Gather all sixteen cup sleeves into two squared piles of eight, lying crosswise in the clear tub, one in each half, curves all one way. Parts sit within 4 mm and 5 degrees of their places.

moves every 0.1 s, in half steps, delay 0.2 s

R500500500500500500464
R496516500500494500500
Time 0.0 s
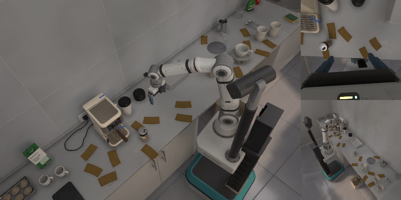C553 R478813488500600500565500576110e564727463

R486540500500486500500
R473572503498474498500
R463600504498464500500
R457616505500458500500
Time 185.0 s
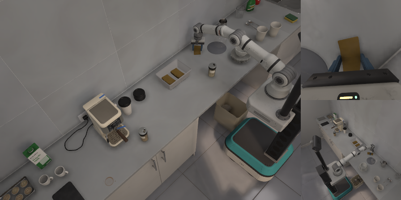C553 R563883666500600500401500514059e622799597

R484414480500496500500
R472406461500490500500
R453418434500480500500
R442436415500472500500
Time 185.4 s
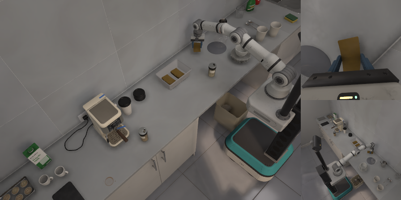C553 R560868662500600500401500511059e622790594

R431456401500466500500
R428468397498462500500
R428476395498460500500
R428478395500458500500
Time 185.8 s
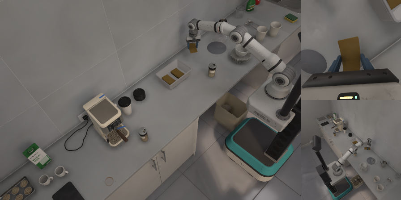C553 R547857642500600500401500487059e616781582

R428480395500458500500
R426482395500458500500
R426490395498460500500
R428500397498464500500
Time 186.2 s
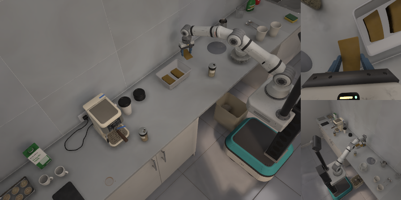C553 R532853619500600501409500457059e609779571

R434522408500470502500
R445546423500476502500
R466574450500484500500
R481590474500492500500
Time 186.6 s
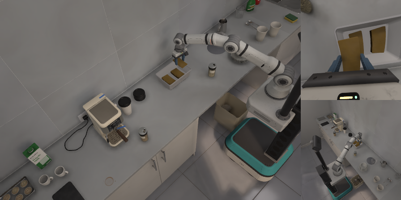C553 R518857600500600500422500438059e602784562

R493582489
R498560496
R502536500
R500520502
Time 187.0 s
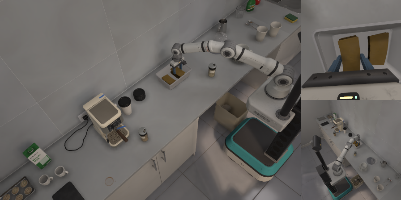C553 R515874596500600500424500435058e598791561

hold
R502502500
hold
hold
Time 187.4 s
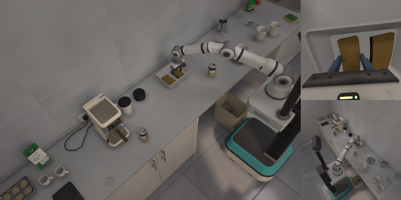C553 R515877596500600500424500435058e598792561

R500500500498498500500
R502500500
hold
R502498500500500500510
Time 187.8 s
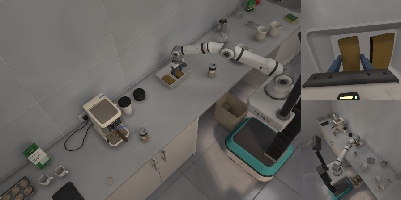C553 R516877596500600499424500434058e598792561

R500500500500500500507
R500500500
hold
R500496500500500500509
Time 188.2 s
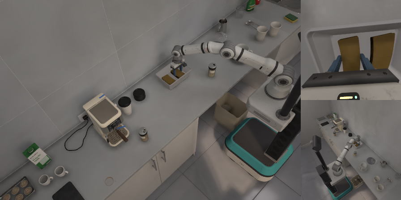C553 R516877596500600499424499434065e598792561

R500478500
R500456498
R501426494
R503406488
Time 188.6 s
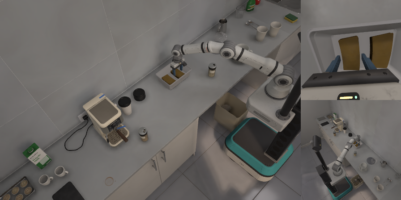C553 R516872596500600499424499434074e599790561

R504398480
R507402475
R505422474
R504448480
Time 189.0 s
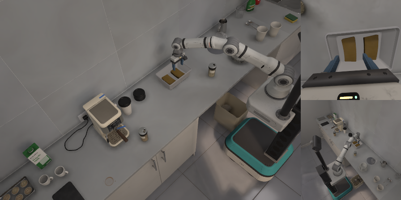C553 R517852593500600499424499435074e602780558

R501474490
hold
hold
hold
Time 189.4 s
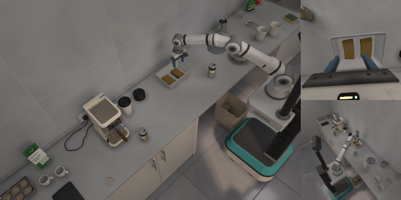C553 R517845590500600499424500434074e603777556

hold
hold
hold
hold
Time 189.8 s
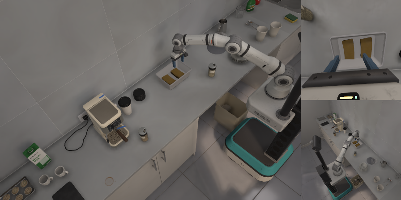C553 R517845590500600499424499434074e603777556

hold
hold
hold
hold
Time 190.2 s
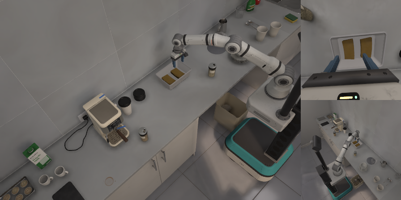C553 R517845590500600499424499435074e603777556

done
